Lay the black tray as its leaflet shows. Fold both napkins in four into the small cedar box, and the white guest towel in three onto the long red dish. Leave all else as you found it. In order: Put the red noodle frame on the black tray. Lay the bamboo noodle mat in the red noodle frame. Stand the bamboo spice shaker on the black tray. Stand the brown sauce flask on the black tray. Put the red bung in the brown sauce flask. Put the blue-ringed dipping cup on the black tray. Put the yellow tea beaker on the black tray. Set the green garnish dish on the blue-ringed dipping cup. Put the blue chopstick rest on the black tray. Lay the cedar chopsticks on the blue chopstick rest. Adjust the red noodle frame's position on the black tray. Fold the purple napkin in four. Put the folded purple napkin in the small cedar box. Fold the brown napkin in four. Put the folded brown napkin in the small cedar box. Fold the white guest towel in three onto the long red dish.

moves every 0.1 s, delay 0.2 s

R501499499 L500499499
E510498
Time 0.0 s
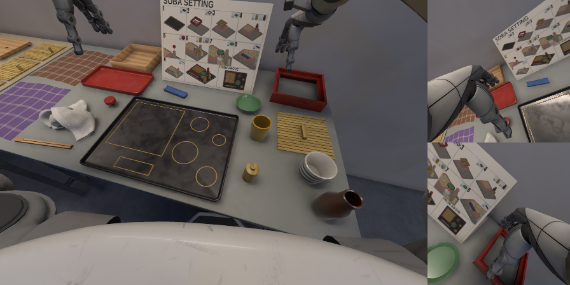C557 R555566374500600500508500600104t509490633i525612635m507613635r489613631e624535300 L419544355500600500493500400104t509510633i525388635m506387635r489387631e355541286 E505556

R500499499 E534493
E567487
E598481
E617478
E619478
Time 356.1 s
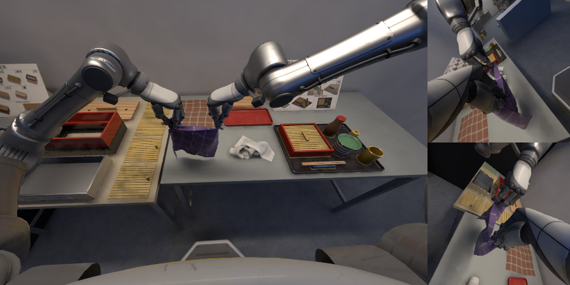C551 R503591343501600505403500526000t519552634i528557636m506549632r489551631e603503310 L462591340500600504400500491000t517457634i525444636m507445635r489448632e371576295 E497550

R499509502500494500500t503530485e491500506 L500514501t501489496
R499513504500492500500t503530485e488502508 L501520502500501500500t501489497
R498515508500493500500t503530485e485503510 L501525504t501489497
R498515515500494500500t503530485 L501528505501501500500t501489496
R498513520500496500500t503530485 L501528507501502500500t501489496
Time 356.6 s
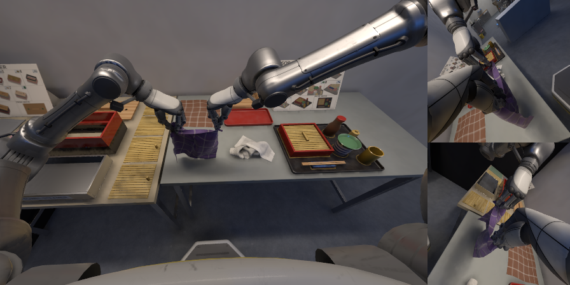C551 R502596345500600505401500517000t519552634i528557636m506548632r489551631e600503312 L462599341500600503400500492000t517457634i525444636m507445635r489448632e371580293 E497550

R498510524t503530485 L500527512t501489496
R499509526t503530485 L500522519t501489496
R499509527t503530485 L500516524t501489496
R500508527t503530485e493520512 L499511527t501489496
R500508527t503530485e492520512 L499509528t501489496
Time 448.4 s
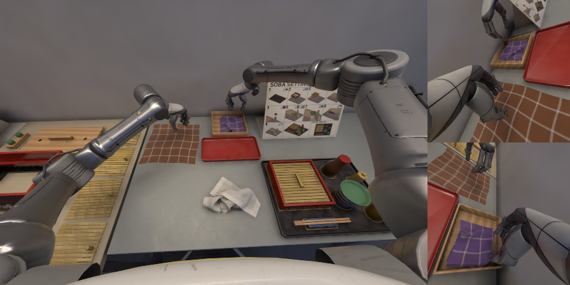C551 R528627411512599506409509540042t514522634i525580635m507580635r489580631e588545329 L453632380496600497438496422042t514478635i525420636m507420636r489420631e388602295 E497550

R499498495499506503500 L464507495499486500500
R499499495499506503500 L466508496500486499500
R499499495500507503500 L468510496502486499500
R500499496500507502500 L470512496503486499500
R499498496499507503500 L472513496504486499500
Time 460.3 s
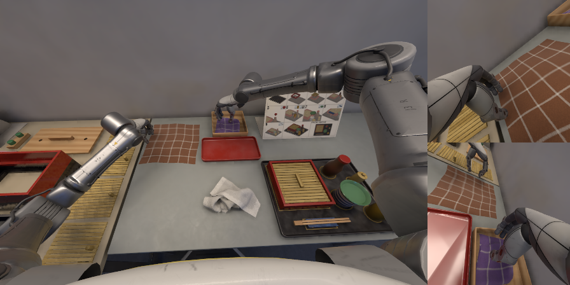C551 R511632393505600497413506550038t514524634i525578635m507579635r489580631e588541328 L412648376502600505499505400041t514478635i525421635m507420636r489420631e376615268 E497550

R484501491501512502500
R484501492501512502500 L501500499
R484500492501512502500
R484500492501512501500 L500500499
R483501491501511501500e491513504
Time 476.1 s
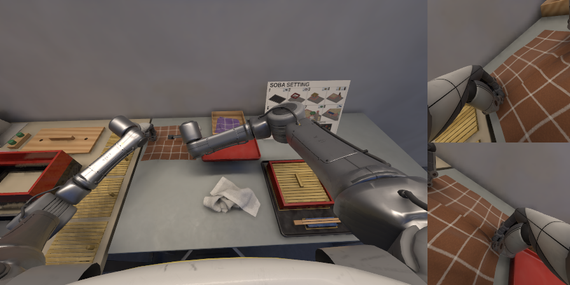C551 R469657376496600504502496600000t517542634i525556635m507556635r489551631e554579330 L413657379500600500493500400000t519448629i524440633m507443632r489441631e379616271 E497550

Rt501513496i498491497m500496499 Lt499494498i499508498r500502500
Rt501513495m499496498 Lt499494498m500501500
Rt501513495 Lt499494498
Rt501513495i498491496 Lt499495498i499506497
Rt501513495 Lt499495498i500506498r500501500
Rt501513496 Lt499495498
Rt501513496 Lt499496498
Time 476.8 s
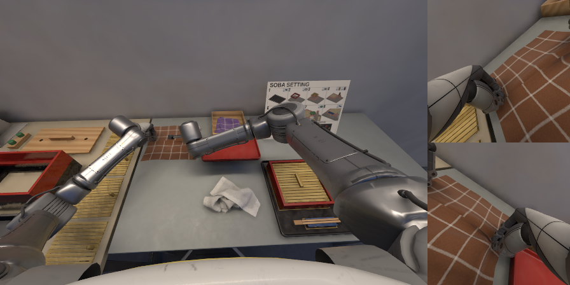C551 R469656376496600504502496600000t517543634i525556636m506555635r489551631e554579330 L413657379500600501493501400000t519450631i524440634m507443633r489443631e379616271 E497550

Rt501513496 Lt499496498
Rt501513496 Lt499496499m500500501
R501502499t501513495 L501504498t499496499
R501500499t501513495 L501502498t499496499
R501497499t501512495 L502498498t500495498m500500499
R500493499t501513495 L502495497t500495498
R500490499t501512496 L502491497t499495499
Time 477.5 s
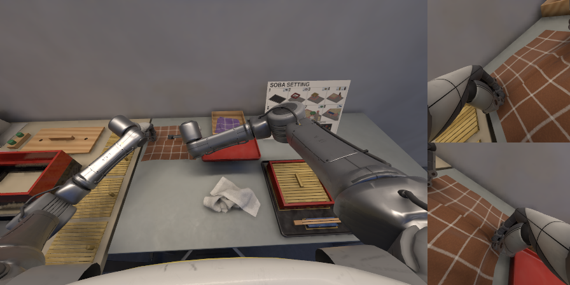C551 R469656375497600504502496600000t517543634i525556636m506556635r489551631e554579330 L413656378500600500493500400000t519450631i525441634m507443634r489444631e379616271 E497550

R501489499t501513496 L502489498t499496499m500501500
R501489499t501513496 L502489499t499496499
R500492499t501512496 L502491499t499507503i500502501m500500502r500503500
Rt501512495 L501495499t499505503i500503500m500502501r500505500
R501499499t501512495 Li499505500r499500500
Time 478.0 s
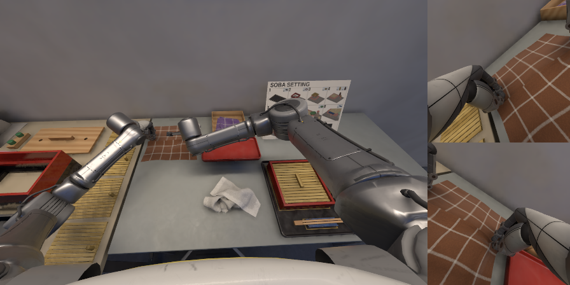C551 R469651375496600504502496600000t517544634i525556636m506556635r489551631e555577330 L413652378500600500493500400000t519450631i525440635m507443634r489444631e378615271 E497550

R501499499t501512495 Lt500499500i499503499m500501500r500498500
Rt501512496 Lt501492497i499506498m500502499
Rt501513496 Lt501486494i498509496m500504498
Rt501513496 Lt501490497i499506498m500503499
Rt501512496 Lt500498500i499503499m500501500
Rt501512495
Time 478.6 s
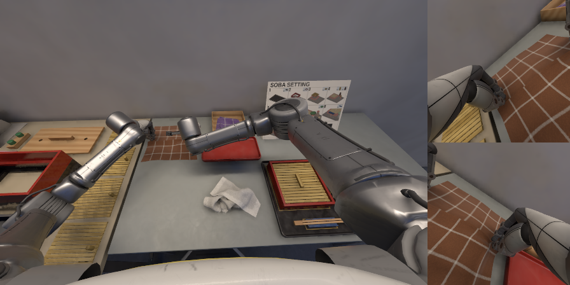C551 R469651375497600504502496600000t517544634i525556636m506556635r489551631e555576331 L413652377500600500493500400000t518453633i525443635m507445635r489445631e378614271 E497550

Rt501512495 Lt500499499i499502499m499500500r500499500
Rt501512495 L501500498t499505500i500497500m500494500r500494500
Rt501512496 L500501497501499500500t498511500i501490500m500489500r500488500
Rt501512496 L499502497t498513500i501488500m500487500r500488500
Rt501513496 L499503497500499500500t498510500i500491500r500491500
Rt501513496 L500504497500499501500r500496500
Rt501512496 L501504498
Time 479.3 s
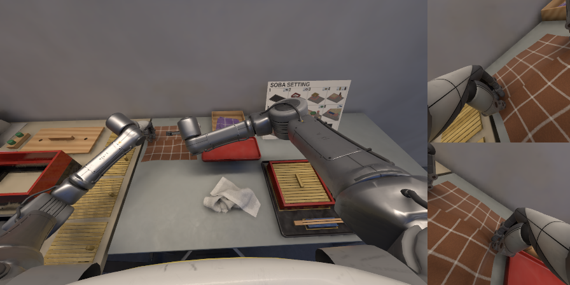C551 R469651375497600504502496600000t517543634i525556636m506555635r489551631e555576331 L413653377500600501494501400013t516463634i525434635m506434635r489434631e378615270 E497550

Rt501512495 L501504498
Rt501512495 L501503498
Rt501512495 L501502499
Rt501512496 L501501499
Rt501513496
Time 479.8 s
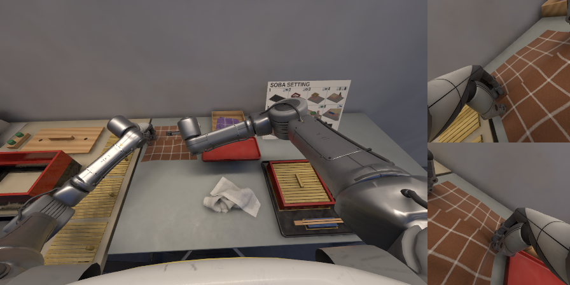C551 R469651375497600504502496600000t517543634i525556636m506555635r489551631e555576330 L413655376500600500495500400022t515469634i525430635m506430635r489430631e378616269 E497550

Rt501513496
Rt501512496
Rt501512495
Rt501512495
Rt501512495 L501500500
Rt501512496 L501502500
Rt501513496 L501502499
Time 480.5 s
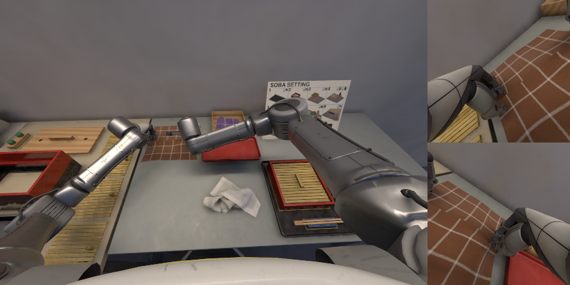C551 R469651375497600504502496600000t517543634i525556636m506555635r489551631e555576331 L413656376500600500495500400022t515469634i525430635m506430635r489430631e379616269 E497550

Rt501513496 L501502498
Rt501512496
Rt501512495 L501503499
Rt501512495
Rt501512495
Rt501512496
Rt501513496
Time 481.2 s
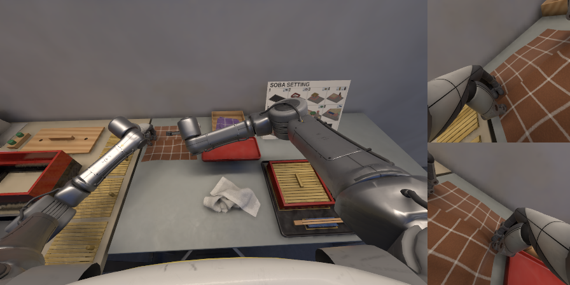C551 R469651375497600504502496600000t517543634i525556636m506555635r489551631e555577331 L413656377500600501495501400022t515469634i525431635m506430635r489430631e379617269 E497550

Rt501513496 Lt499504500i500495500m500496500r500496500
Rt501512496 L501502498t499508500i500491500m500492500r500492500
Rt501512495 Lt498513500i500486500m500490500r500490500
Rt501512495 L500501498t497517500i500483500m500487500r500490500
Rt501512495 Lt497516500i500485500m500488500r500493500
Rt501512496 Lt498512500m500491500r500496500
Rt501513496 Lm500494501
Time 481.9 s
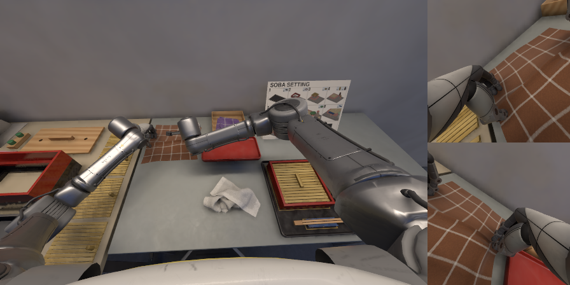C551 R469651375497600504502496600000t517543634i525556636m506555635r489551631e555577331 L413656376500600501495501400050t513482634i525414635m506417635r489417631e379617269 E497550

Rt501513496 Lt500502500i500497500
Rt501512496 L501502499t501491500i500504501m500501501r500501500
Rt501512495 Lt501484499i500509500m500503500
Rt501512495 Lt501481498i500510500m500504500
Rt501512495 Lt501486498i500508499m500504499r500502500
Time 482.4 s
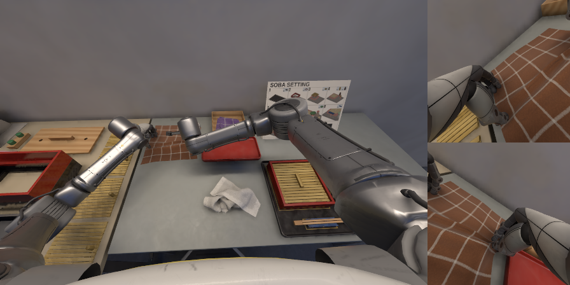C551 R469651375497600504502496600000t517544634i525556636m506556635r489551631e555577331 L413656377500600501495501400057t513484634i525409636m506413635r489415631e379617269 E497550

Rt501512496 L500501498t500494499i500506500m500504500r500504500
Rt501513496 Lt499500500m500503500r500505500
Rt501513496 L501502498t499503501i500502500r500504500
Rt501512496 L501502498t499503501m500501500r500504500
Rt501512495 Lt499503501
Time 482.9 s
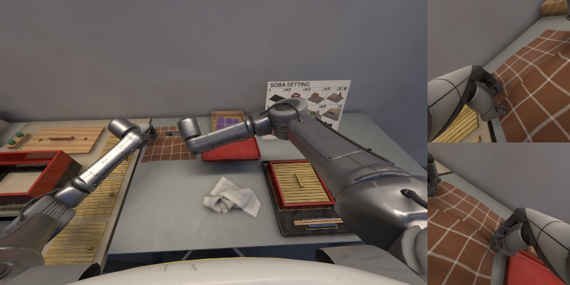C551 R469651375497600504502496600000t517544634i525556636m506555635r489551631e555577331 L413656377500600501495501400034t516469632i525418635m506419635r489420631e379617269 E497550

Rt501512495 Lm500501501
Rt501512495 Lt499503501
Rt501512496
Rt501513496 L500503498r500501500
Rt501513496
Rt501512496 L500502498
Rt501512495
Rt501512495
Rt501512495
Rt501512496
Rt501513496 L501499499500500500500
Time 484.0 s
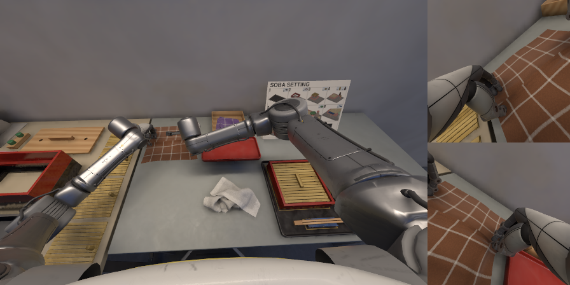C551 R469651375497600504502496600000t517543634i525556636m506555635r489551631e555577331 L413656377500600501495501400035t515471634i525419635m506421635r489424631e379617269 E497550

Rt501513496 L501498498
Rt501512496 L500497497500499500500
Rt501512495 L500494497
Rt501512495 L501494498t500501500
Rt501512495 Lt499507500m500498500r500494500
Rt501512496 Lt498510500i500496501m500495500r500490500
Rt501512496 Lm500495500r500492500
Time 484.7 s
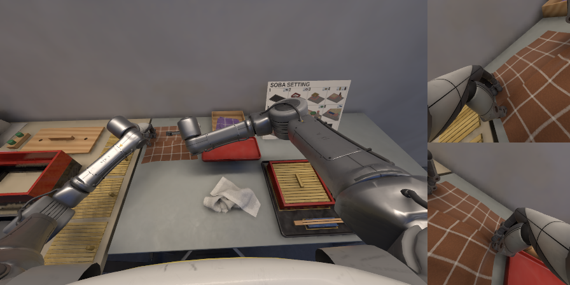C551 R469651375497600504502496600000t517543634i525556636m506555635r489551631e555576331 L413655376500600501496501400038t515474634i525419635m506421635r489424631e378616269 E497550

Rt501513496
Rt501513496 L501498499t501496500i500503500m500503500r500503500
Rt501512496 L501498499500499499500t501494500i500506500m500505500r500505500
Rt501512495 L501498499i500506500m500505500r500505500
Rt501512495m500496498 L501498498499498500500t501496500i500506500m500505500r500505500
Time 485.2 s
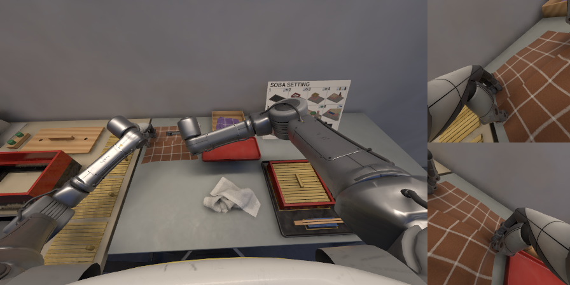C551 R469651375497600504502496600000t517544634i525556636m506556635r489551631e555576331 L413655376500600501496501400047t514480634i525417636m506418635r489417631e378616269 E497550

Rt501512495 L501497497499497500500t501497500i500505500m500505500r500505500
Rt501512496 L501499496500497500500t501497500m500504500r500504500
Rt501513496 L501501496t500499500i500503500m500501500
Rt501513496 L501502497t500494499i500505499m500502499
Rt501512496 L501502498t500499500i500500499m500501500
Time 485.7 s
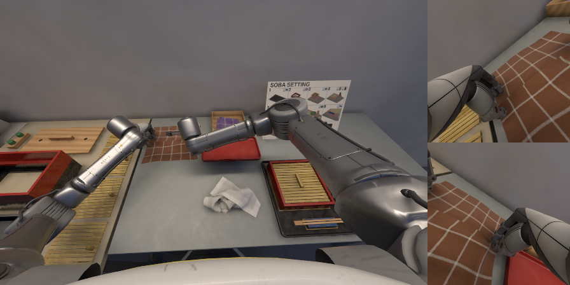C551 R469651375497600504502496600000t517543634i525556636m506555635r489551631e555576330 L413654375501600500500500400033t514474634i525426636m506425635r489425631e379617268 E497550

Rt501512495 L501501498i500498500
Rt501512495
Rt501512495
Rt501512496
Rt501513496
Rt501513496 L500500499
Rt501512496 L501502499
Rt501512495 L501502499
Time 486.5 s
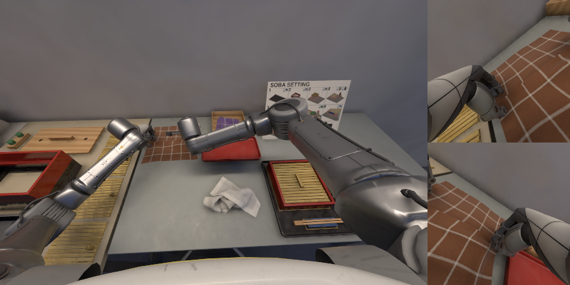C551 R469651375497600504502496600000t517543634i525556636m506555635r489551631e555576331 L413655374501600500500500400031t515473634i525426636m506426635r489425631e379618268 E497550

Rt501512495 L501502499
Rt501512495 L501502499m500499500
Rt501513496
Rt501513496
Rt501513496
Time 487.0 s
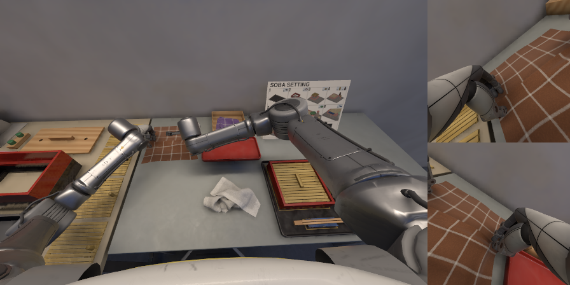C551 R469651375497600504502496600000t517543634i525556636m506555635r489551631e555577331 L413656375501600501500501400031t515473634i525426635m506426635r489425631e379618268 E497550

Rt501512495
Rt501512495
Rt501512495 Lt500499500i500502500m500501500r500502500
Rt501513496 Lt501495500i500505500m500505500r500506500
Rt501513496 L501503499t501492500i500509500m500508500r500509500
Rt501513496 Lt502489500i500505500r500505500
Rt501512495 L501502498t501496500i500505500m500504500r500505500
Rt501512495 Lt501496500i500504500m500504500r500504500
Rt501512495 Lt500499499i500501499m501500500r500504500
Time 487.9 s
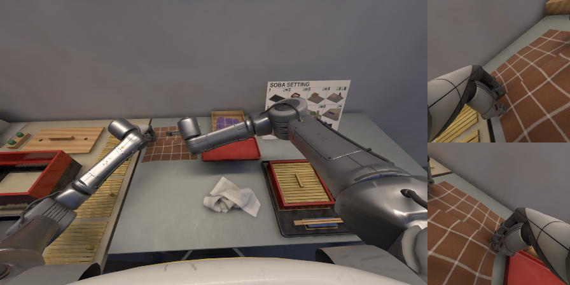C551 R469651375497600504502496600000t517544634i525556636m506556635r489551631e555577331 L413656375501600500500500400018t516467634i525433635m506434635r489433631e379618268 E497550

Rt501513496 Lt501490497i499505498m500502499r500504500
Rt501513496 Lt502481494i499509497m500504498r500504500
Rt501513496 Lt502479493i499510497m499505498
Rt501512495 Lt501485495
Rt501512495 L501502498t500489496
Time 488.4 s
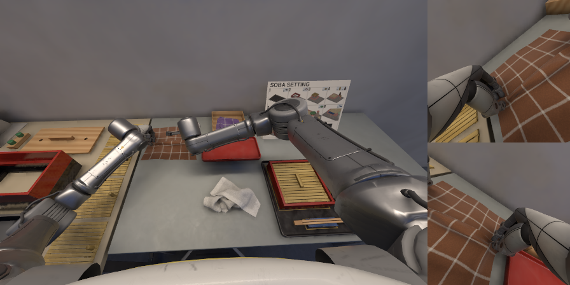C551 R469651375497600504502496600000t517544634i525556636m506555635r489551631e555577331 L413657375501600500500500400003t517458632i524439634m506438634r489439632e379618268 E497550

Rt501512495 Lt500489496i498508497m500502500r500501500
Rt501513496 Lt500489496
Rt501513496 Lt500490496r500501500
Rt501513496 L500503499t500492497i499507498r500501500
Rt501512495 Lt500495498i500506498m500501500r500501500
Rt501512495 L500502499499499501500t499497499i500504499m500500501
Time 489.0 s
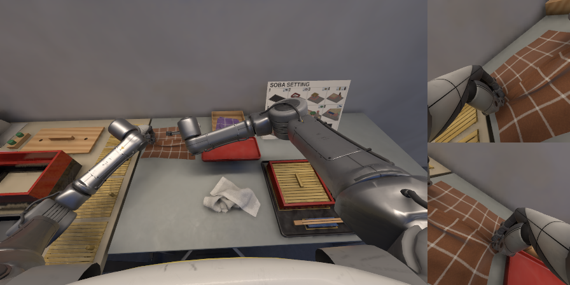C551 R469651375497600504502496600000t517544634i525556636m506556635r489551631e555577331 L413657375501600501500501400000t518453631i524440634m506441633r489442632e379618268 E497550

Rt501512495 Lt499499500r500501500
Rt501512495 Lt499501501i499502500m501499501
Rt501513496 Lt499502501i500501500
Rt501513496 Lt499502501
Rt501513496 Lt499503501i500500501r500501500
Rt501512495
Rt501512495 L501503498t499501500
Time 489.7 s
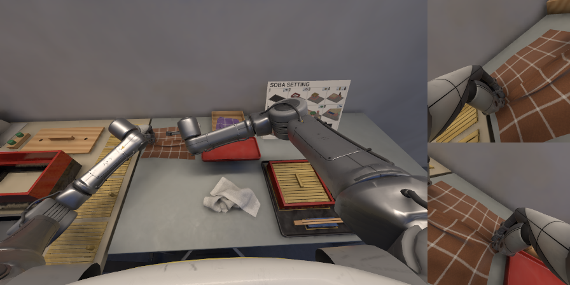C551 R469651375497600504502496600000t517544634i525556636m506555635r489551631e555577331 L413656375500600500501500400000t518456633i525441634m507441634r489443632e380618268 E497550

Rt501512495 Lt500495499i500503499m500501500r500501500
Rt501513496 Lt500491497i499505498m499503499
Rt501513496 Lt500491497
Rt501513496 Lt500492497i499505498m500502499
Rt501512495 Lt500492497
Rt501512495 Lt500492497
Rt501512495 Lt500492497
Rt501513496 Lt500492497
Rt501513496 Lt500492497
R501498499t501513496 L501501498t500492497
R501496500t501512495 L501499497t500492497
R501494500499499500500t501512495 L501496497t500492497
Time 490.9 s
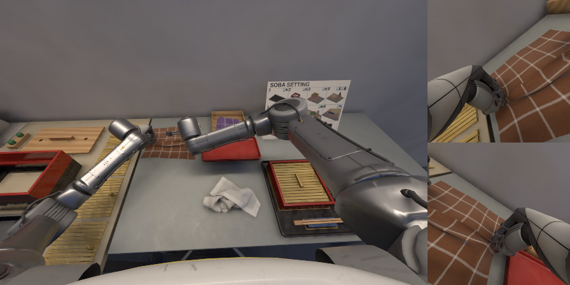C551 R469651375497600504502496600000t517544634i525556636m506555635r489551631e555577331 L413656375500600500501500400000t518455633i524442635m507442634r489445632e380618268 E497550

R501493499t501512495 L501493498t500492498
R500492499499499500500t501512495 L501490498t500493498
R500492499499498499500t501513496 L501488498t500493498
R501491500t501513496 L501488498t500492497i499506498m500502499r500501500
R501491500499499500500t501513496 L501488498500499500500t500492497
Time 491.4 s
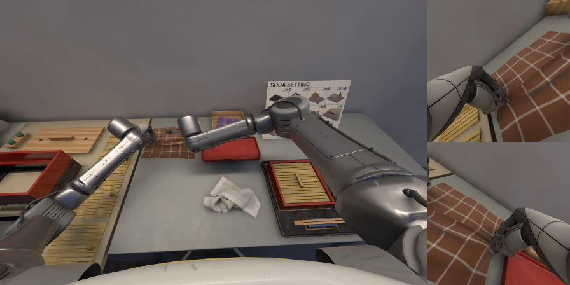C551 R469649375497600502501498600000t517543634i525556636m506555635r489551631e556575331 L413654374500600500501500400000t518454633i525441635m507442634r489445632e379617268 E497550

R501493500499499500500t501512495 L502489498t500492498
R501494499t501512495 L502490498t500493498
R501494499499499500500t501512495 L501492498t500492497i499507498
R501495500t501513496 L501494498t500492497m500503500r500501500
Rt501513496 Lt500492497
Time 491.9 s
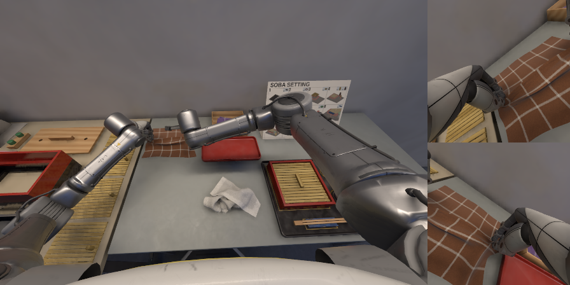C551 R469645375498600501499499600000t517544634i525556636m506555635r489551631e556572332 L413649373500600500502500400000t518454633i525441635m507442634r489446632e378616268 E497550

Rt501513496 Lt500494497i499505498
Rt501512495 Lt500493498i499506498m499503499r500501500
Rt501512495 Lt500493498
Rt501512495 Lt500493498
Rt501512496 Lt500492497i498507497r500501500
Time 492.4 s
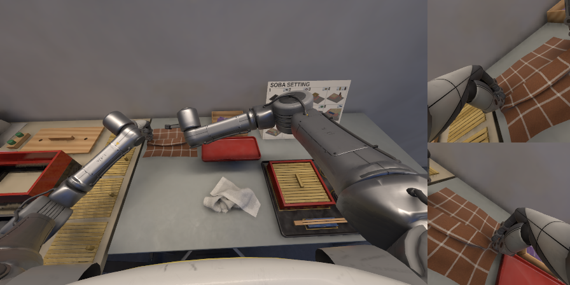C551 R469644375498600500498500600000t517544634i525556636m506555635r489551631e556571332 L413648373500600500502500400000t518452632i525443635m507444635r489447632e378616268 E497550

Rt501513496 Lt500492497
Rt501513496 Lt500492497
R501497498t501512495 L501497499499500500500t500492497r500497500
R501495497499500499500t501512495 L501495498t500492497i499508497
Rt501512495 Lt500495498i499506498
Rt501512496 Lt500502500i500502499m501499500
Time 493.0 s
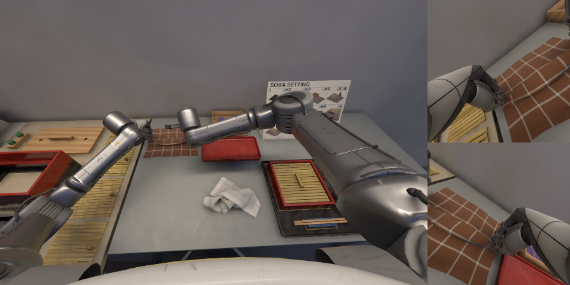C551 R469644375498600500498500600000t517544634i525556636m506555635r489551631e556571332 L413647373500600499502499400000t518452633i525442635m506445634r489447632e378615269 E497550

Rt501513496 L501498499
Rt501513496
Rt501512496 L501499499i499502500
R501500499t501512495 L501500499t499505501i500496501m500495501r500494500
R501501499t501512495 L501501500t497516502i502485501m500489501r500488500
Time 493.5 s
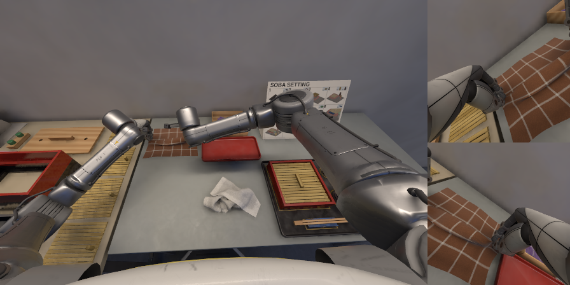C551 R469643375499600499498501600000t517544634i525556636m506555635r489551631e556570332 L413646373500600499502499400000t518454633i525443635m507444634r489445632e377615269 E497550

R501502499t501512495 L501502500t496523501i500481500m500483500r500476501
R502503499t501512496 L501503501501500500500t497520500i499481499m500481500r500483500
R502504499t501513496 L501503501m500486500r500489499
R501504499501501500500t501513496 L501503501501501500500r500494499
R501504499t501512496 L501504501t500501500
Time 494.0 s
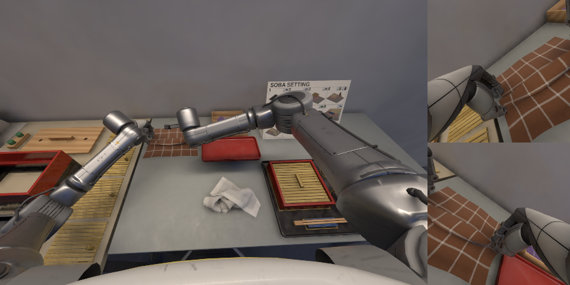C551 R469644375499600499498501600000t517543634i525556636m506555635r489551631e556571332 L413648373500600499502499400035t514476634i525424636m507426635r489423632e378616269 E497550

R501505499t501512495 L501505501501500501500r500498500
R502505499501500501500t501512495 L501504502502500501500
R502505498t501512495 L501504502
R501505498t501512496 L501504500
R501504499t501513496 L501504499
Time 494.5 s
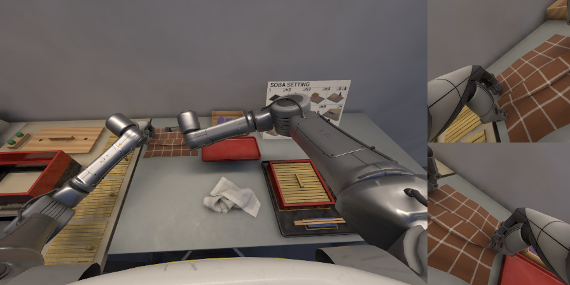C551 R469647375498600500499500600000t517544634i525556636m506555635r489551631e556574331 L413651375500600501501501400046t514480634i525418635m507419635r489418631e379617269 E497550

R501504499501500500500t501513496 L501505499
R501504499t501512496 L501505499
R501504499501501500500t501512495 L501504499
R502504499t501512495 L501503499
R502503499t501512495 L500503499
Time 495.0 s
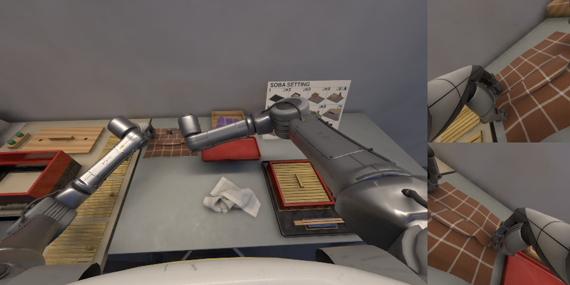C551 R469650375498600501499499600000t517544634i525556636m506555635r489551631e556576331 L413654375500600501501501400046t514480634i525418635m507419635r489418631e380618268 E497550

R501502499t501512496
Rt501513496 L501500499
Rt501513496
Rt501512496
Rt501512495
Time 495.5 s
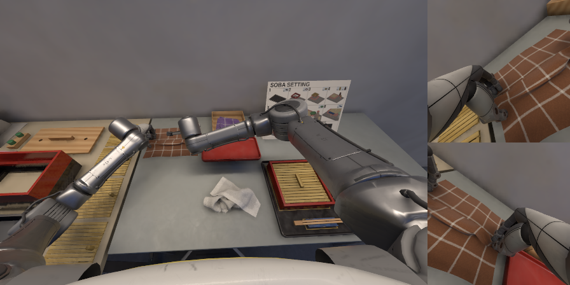C551 R469652375498600502500498600000t517544634i525556636m506555635r489551631e555577330 L413655375500600501501501400046t514480634i525418635m507419635r489418631e380618268 E497550

Rt501512495
Rt501512495 L501500499
Rt501512496 L501501499
Rt501513496 L501502499
Rt501513496 L501502499
Rt501512496 L501503499
Rt501512495
Rt501512495
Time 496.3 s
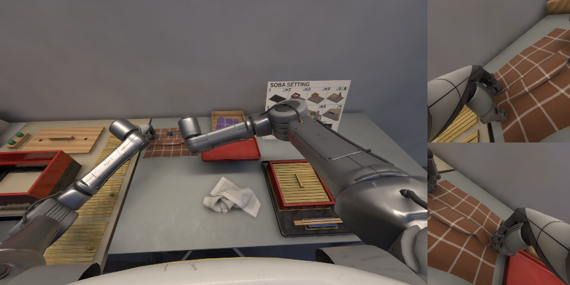C551 R469652375498600502500498600000t517544634i525556636m506555635r489551631e555577330 L413656375500600501501501400046t514480634i525418635m507419635r489418631e380619268 E497550

Rt501512495
Rt501512496
Rt501513496
Rt501513496 Lt500501500i500498500m500498500r500498500
Rt501512496 Lt499505500i500495500m500494500r500495500
Rt501512495 L501502499t498510500i500492500m500491500r500492500
Rt501512495 Lt498515499i500490500m500489500r500490500
Rt501512495 Lt497519499i500489500m499487500r500489500
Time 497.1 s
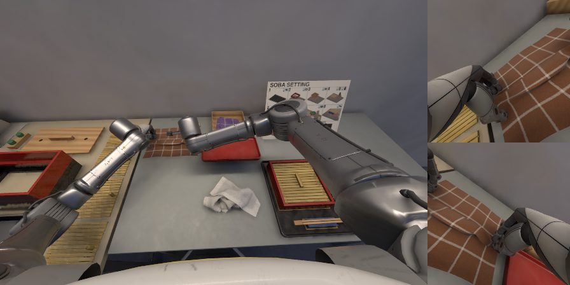C551 R469652375498600502500498600000t517544634i525556636m506555635r489551631e555577331 L413656375500600501501501400049t513481634i525416635m507416635r489415631e380619268 E497550

Rt501512496 Lt497520498i500489500m499485500r500489500
Rt501513496 Lt497518498i500490500m499483500r500490500
Rt501513496 Lt498511499i500490500m500482499r500490500
Rt501512496 Lt499503501i500490500m500483499r500490500
Rt501512495 L501501499m500488499r500493500
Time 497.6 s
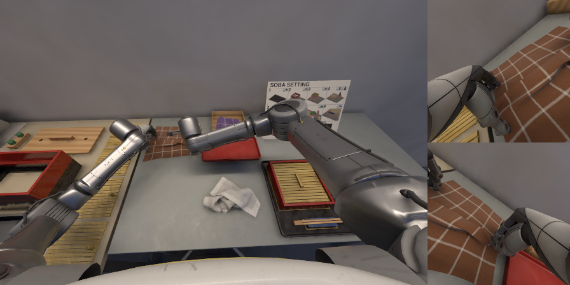C551 R469652375498600502500498600000t517544634i525556636m506555635r489551631e555577330 L413657375499600502501502400094t509507632i525399635m506396635r489398631e380619268 E497550

Rt501512495 L501502499t500497501i500497500m500498500
Rt501512495 Lt500497501m500507501
Rt501512496 Lt500496501m500509501
Rt501513496 Lm500507501
Rt501513496 Lt501496501m501506501
